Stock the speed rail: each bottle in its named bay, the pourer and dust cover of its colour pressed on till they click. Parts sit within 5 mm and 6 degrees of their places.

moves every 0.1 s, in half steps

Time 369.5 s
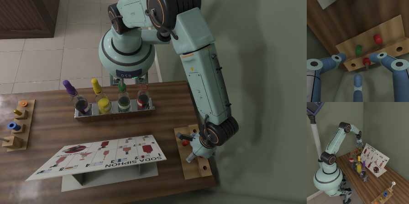C564 R561669275504600493574502567052t500466647i529517647m471517646e518561341

R523532486513502507500
R513518493508500503500
R506508496
hold
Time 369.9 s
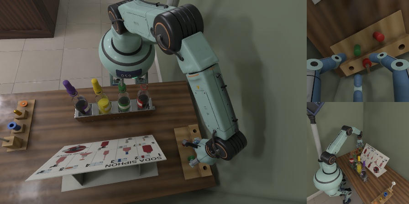C564 R565674273500600500574500567052t500466647i529517647m471517646e522570337

hold
hold
R500510500t500505500i496497500m504497500
R500524500
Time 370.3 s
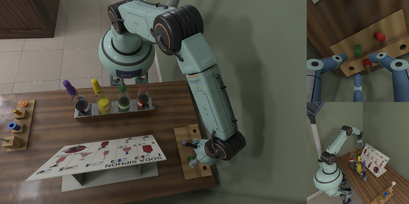C564 R565676273500600500574500567047t500469647i527516647m472516647e522571336

R500542498t500505500i495497500m504497500
R500554498t500505500i495497500m504498500
R500556500t500505500i495497500m504498500
R500548500t500505500i495497500m504498500
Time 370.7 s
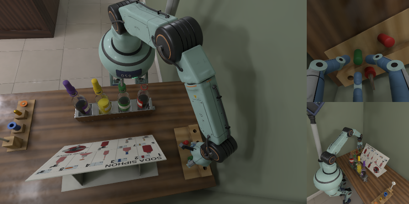C564 R565687272500600500574500567035t500475647i522512647m477513647e524577334

R500536500t500505500i495497500m504498500
R500524500t500505500i495497500m504498500
R500514500t500505500i495497500m504498500
Rt500505500i495497500m504498500
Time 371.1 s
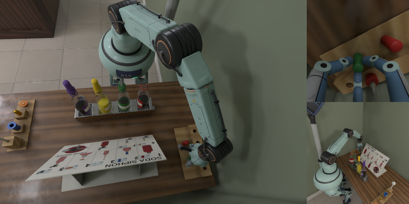C564 R565692272500600500574500567023t500481647i516509647m482511647e525580333

Rt500505500i495497500m504497500
Rt500505500i495497500m504497500
Rt500499500i500500499m504497500
Rt500503498i495497497m503498498
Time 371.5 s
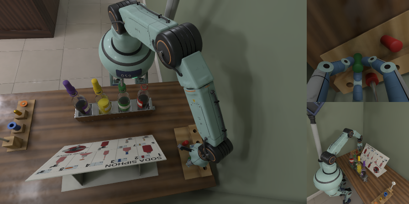C564 R565692272500600500574500567018t500483647i514509647m485509647e525580333

R500500500t500509496i489493494m509495495
R500490500t500512495i486492493m511494494
R500478500i487492493
R498468502494500496500
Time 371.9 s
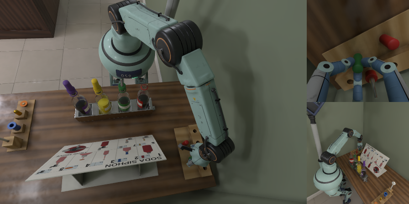C564 R565689272500600500574500567015t500485647i512508647m485508646e524579333

R494460504488498495500i488491493
R485444509481498489500
R471432518475496486500
R456422528471496486500
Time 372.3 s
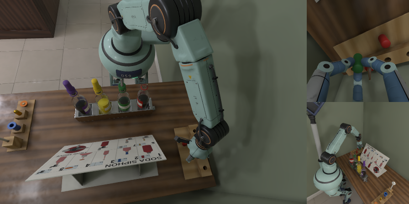C564 R562678274508599486573504568015t500485647i513508647m485508646e518562340

R446416532471496488500
R443418537475496490500
R439420539481496491500
R437422539484496495500i488490493m512494494
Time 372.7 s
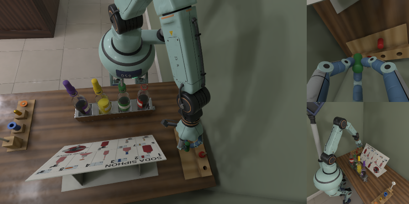C564 R548657282518592465572512569015t500485647i513508647m485508646e505541356

R435426541486496497500
R435428543488496499500t500511495i486489492m513493493
R434430547490498501500t500513494i484489491m514492492
R432436549492498503500t500514493i483488489m515491491
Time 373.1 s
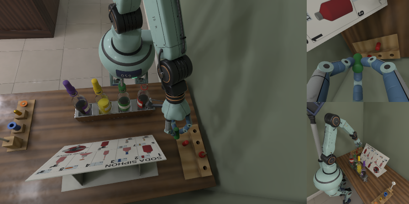C564 R533641292520588457570518569015t500485647i513508647m486508646e492529375

R430438552494500502500
R428442554496500504500i484488490
R426448556498498506500
R424450558503498508500
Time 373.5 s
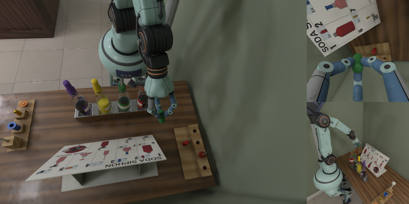C564 R519630303518587454569522569015t500485647i513507647m486508646e482523396

R424452560507500509500
R424456560513500511500
R424458560519498513500
R424462560527498514500
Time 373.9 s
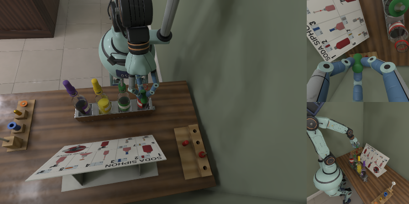C564 R500619318511592463566521572015t500485647i513507647m486508646e478522416

R424464558531498514500
R430470554535496513500
R437478547537496511500
R451486536535498509500
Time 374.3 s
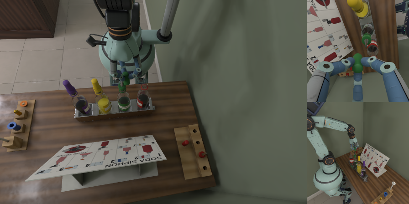C564 R485613330504599487563507577015t500485647i513507647m486508646e482523422

R464492525529498510500
R479498514521498506500
R489500507512498503500t500512495i486489492m512493494
Rt500510495i489491493m509494495
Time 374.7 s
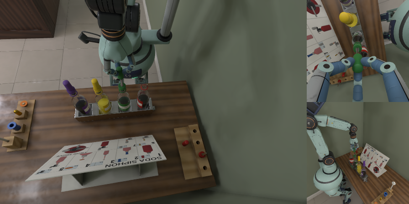C564 R481613334501600500562500579015t500484647i513507647m486508646e483522417

R498500500502500502500
hold
hold
R504506498
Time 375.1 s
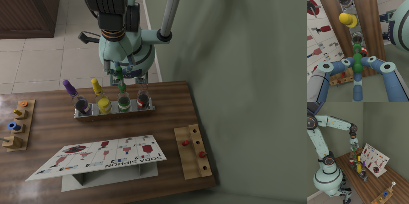C564 R481613334500600500562500579015t500484647i513507647m486508646e483522416

R508512495
R506518496
R502524498
R500528500
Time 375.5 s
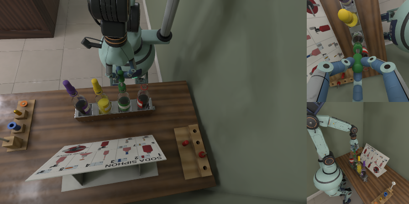C564 R482617333500600500562500579015t500484647i513507647m486508646e483522414

R500526500
R500522500
R500518500
hold
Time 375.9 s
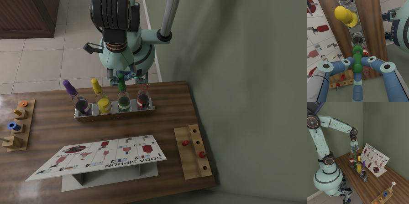C564 R482622333500600500562500579015t500484647i513507647m486508646e483522412

hold
hold
R500508502t500516492i482487488m516491491
R500516500t500523487i474482480m524486483
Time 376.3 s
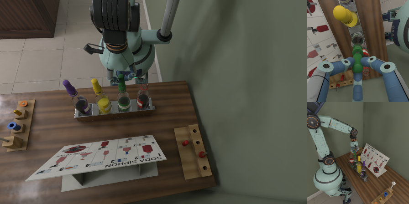C564 R482623333500600500562500579015t500485646i513507647m486508646e483522412

R500524500m525486483
R500530500
R500528500i474482480
R500524500
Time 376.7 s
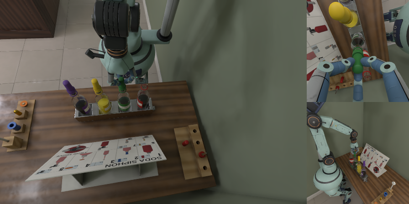C564 R482627333500600500562500579014t500485646i513507646m487508645e483522409

R502530500t500525485i469482476m528483479
R502536500t500527483i466481473m530482476
R502542500t500530480i464479469m532480472
R502542500m531480473
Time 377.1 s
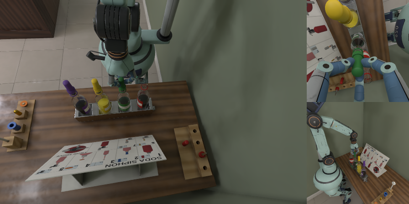C564 R482630333500600500562500579013t500485646i512508645m491510643e483522408

R502534500i465478469m529479475
Rm529479476
R500528500
R500522500
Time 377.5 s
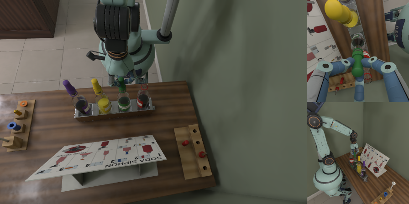C564 R482630333500600500562500579013t500485646i512508645m491510643e483522408

R502512500
R502502500
R500496500
R500494500
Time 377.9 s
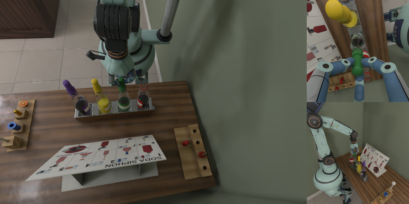C564 R482629333500600500562500579013t500485646i512508646m491510644e483522408

R500494500t500528482i467479472m527480477
Rt500529482i466479471m528480476
Rt500530480i465478468m529479474
hold
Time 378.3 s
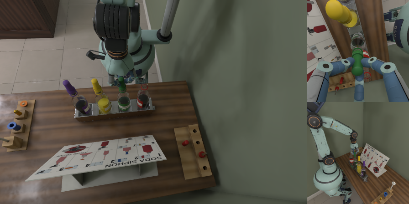C564 R482629333500600500562500579013t500484646i512508646m490510644e483522408

hold
hold
hold
R500498500t500517492i480487487m516488489
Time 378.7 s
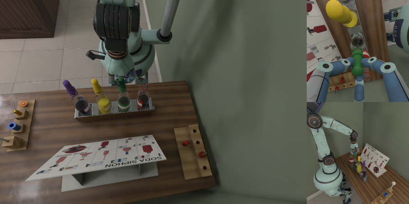C564 R482629333500600500562500579013t500484646i512508646m490510644e483522408

Rt500500501i499500500m501500500
R500488500t500498500i502501500m498501500
R500474500t500497499i503502499m497502500
R500462500t500491498i510505499m490504500
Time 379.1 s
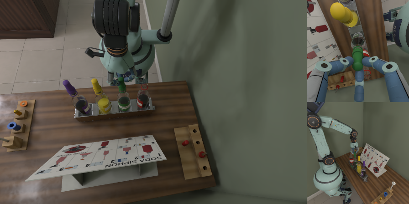C564 R482625333500600500562500579020t500481646i515510646m488511644e483522410

R500458502498500500500t500480499i521511499m479509501
R502460500492496499500t500483500m482507502
R508470497486492499500i511505500
R517474493478488498500t500498501i503501501
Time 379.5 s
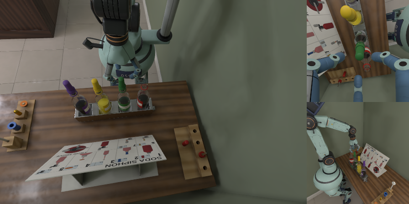C564 R483617332501600492559506581059t500462646i533519646m469519646e482522417

R529478486472484496500
R542488477470484496500i499499500
R554498468470482496500
R563508461471480494500
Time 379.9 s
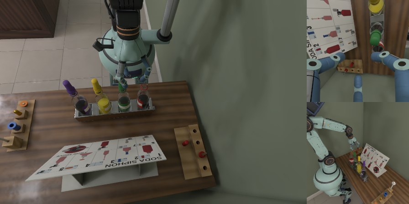C564 R492614327505596472549522584059t500463647i533519646m468519646e479524425

R571514456471480494500
R576522452474478496500
R580530450476476496500
R580536448482476495500
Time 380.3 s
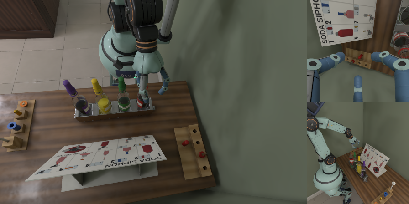C564 R508619316513589456536537586058t500463647i533519646m468519646e475522417

R582540447486476497500
R582544447492478499500
R582546449496478500500
R578548450498478504500
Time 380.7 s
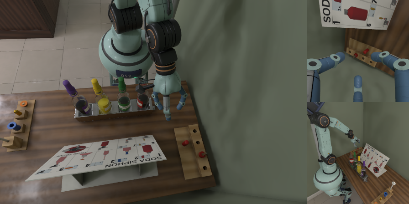C564 R529629303522586454519543588058t500463647i533519646m468519646e481522397

R578552452500478506500
R579554454504480506500
R579558454507480508500
R577560454509480509500
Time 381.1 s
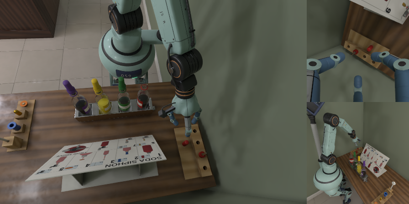C564 R546641293523589461502540592058t500463647i533519646m468519646e493528377

R575562456511482511500
R573564458513482513500
R571566460515480515500
R571566462517480517500
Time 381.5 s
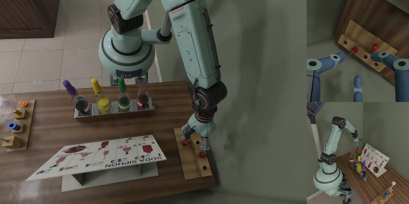C564 R562655285518595475485528595058t500463647i533519646m468519646e507540358

R569566464520482519500
R562564467522482518500
R554560470522482518500
R544550476519484517500
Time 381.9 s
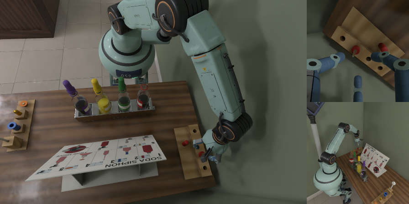C564 R573668279507599491470511595058t500463647i533519646m468519646e522561344

R533540483515488513500
R519528488509492507500
R509516493504496504500
R504506498502498502500
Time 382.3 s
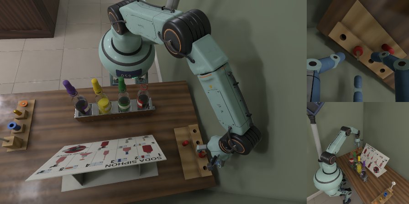C564 R578675277500600500463500593058t500463647i533519646m468519646e529574338

hold
hold
R500512500t500506499i496498500m503498500
R500526500
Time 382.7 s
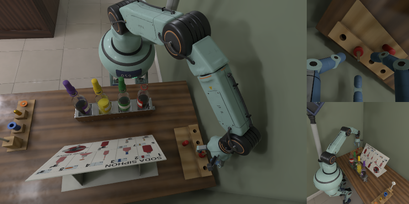C564 R578677277500600500463500593054t500466647i531518646m470518646e529575338

R500542500t500506500m503498501
R500554500t500504500i496498500m503498500
R500556500t500504500i496498500m504497500
R500548500t500505500m504497500
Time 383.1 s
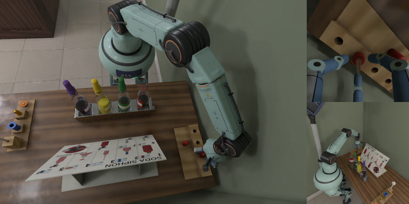C564 R578688277500600500463500593044t500472646i526515646m473515646e531581336

R500536500t500504500i496498500m504498500
R500524500t500504500i496498500m504498500
R498514500t500505500m504498500
Ri496498500m504498500
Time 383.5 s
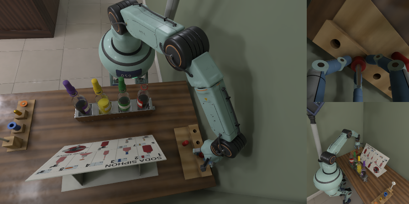C564 R578692277500600500463500593034t500478646i523513646m477513646e532585335

Rt500504500i497498500m504498500
Rt500505500i497498500m504498500
Ri496498500m504498500
Rt500499500i501500500m504498500
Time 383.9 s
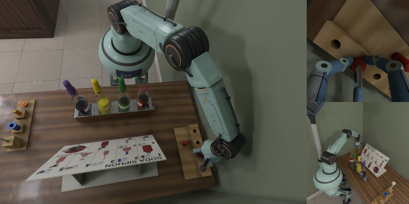C564 R578692277500600500463500593027t500481647i520512647m481511646e532584335

R500502500m504497500
R500494500t500505498i495497498m504498498
R500482500t500512496i487492495m511494495
R500468500t500515494i482490492m515491491
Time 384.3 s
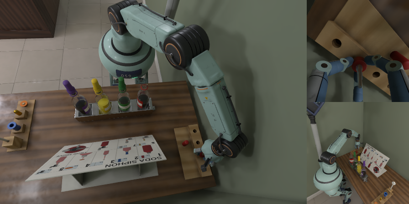C564 R578690277500600500463500593024t500482646i519512646m483510646e531583335

R498460502498500498500t500511495i486492493m512492493
R496456504491504493500
R491454509485508487500
R477444516481510483500i487491494m513493494
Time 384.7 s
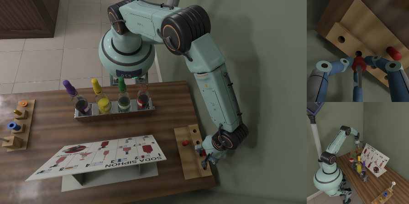C564 R577680278507599491467510594024t500482646i519512646m483510646e528572339

R466434525477512482500
R455428536476512480500
R447426542478512482500
R441428545483512485500
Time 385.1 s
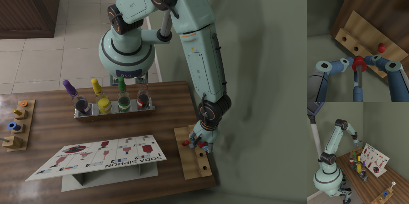C564 R567663285519594473479531593024t500482646i519512646m483510646e515549351

R439430547487514487500t500511495i485491493m513493493
R439434547491514489500
R438436549493512491500t500513494i483490491m515491491
R434440551496512494500t500514493i481489490m517490490
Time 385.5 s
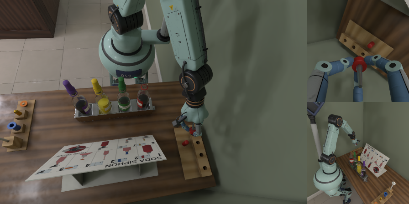C564 R553648295524590463492540591023t500482646i519512646m484510646e501534367

R434444553498514496500t500515493
R432448555502514496500
R430452558504514498500i480489489
R430458560506514502500
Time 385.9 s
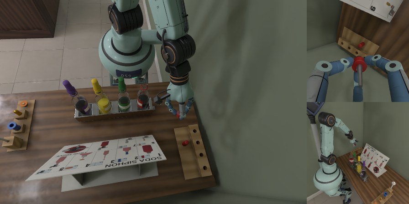C564 R538637308523589461503540592023t500483646i519512646m484510646e488525385

R430460560510512505500
R430464560517514507500
R429468562521514508500
R429472562525514510500
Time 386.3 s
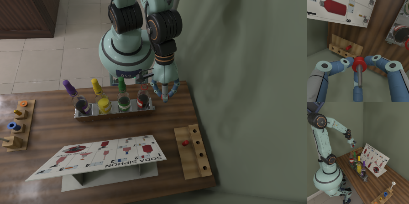C564 R524630320517593468510531595023t500483646i519512646m484510646e478522403

R431476562529514512500t500514493m518491490
R438484555531514514500
R445490546531512514500
R457496536529510514500
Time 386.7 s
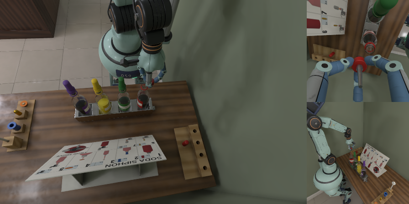C564 R508626334505599489519510598023t500483646i519512646m484510646e476522412

R470500524523508510500
R483502515517506507500
R491502509510504505500
R494502504506502504500m517492491
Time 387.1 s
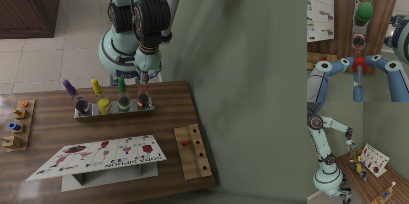C564 R505627338500600500523500597023t500483646i519512646m484510646e477522410

R498500500
hold
hold
R502508498
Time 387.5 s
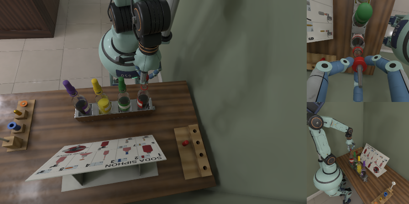C564 R505627338500600500523500597023t500483646i519512646m484510646e477522409

R502518496
R502526494
R502530496
R500526500
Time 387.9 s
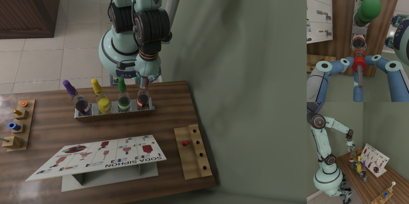C564 R505633337500600501523499597023t500483646i519512646m484510646e479522405

R500520502
R500512500
hold
R500500500
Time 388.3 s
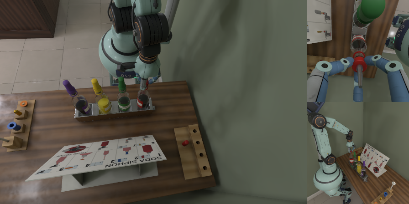C564 R505635337500600500523500597023t500483646i519512646m484510646e479522403

hold
Rt500517491i475487485m521489488
R500506500t500527484i465481474m532483477
R500514500t500530480i461479468m536481471
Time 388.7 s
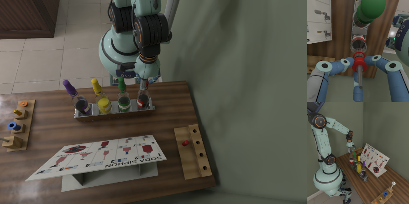C564 R505636337500600500523500597022t500484646i519512646m484510645e479522403

R500520500i461478468
R500522500m536480471
R500524502i462478469
R502532502t500529481i463477470m535479470
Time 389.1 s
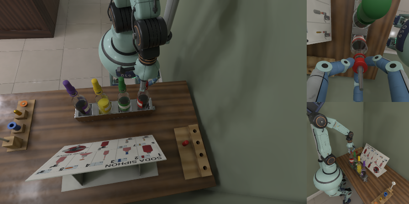C564 R505638337500600500523500597022t500485645i518512645m484510645e480522401

R502538502500500500500
R502542502
Ri463477473m534479473
hold
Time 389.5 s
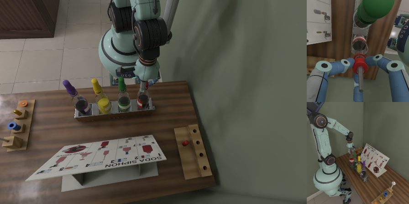C564 R505638337500600499523501597021t500485644i519513644m485510643e480522401

R500534502
R500526502
R502514502
R502504502
